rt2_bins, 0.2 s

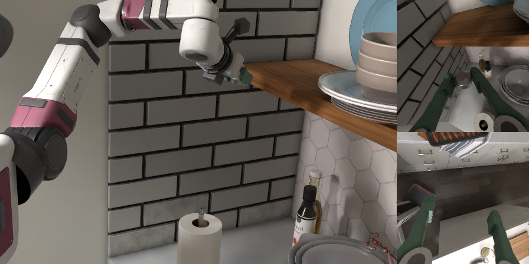R 291 -289 518, 43 -3 -90, 34 -92 19, 100. L 353 573 573, 19 86 -48, 96 -27 -10, 30. Camera 592 -570 863, -25 91 -34, 96 29 6

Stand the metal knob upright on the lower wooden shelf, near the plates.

0 128 128 128 128 128 128 0 146 160 129 117 132 113 203
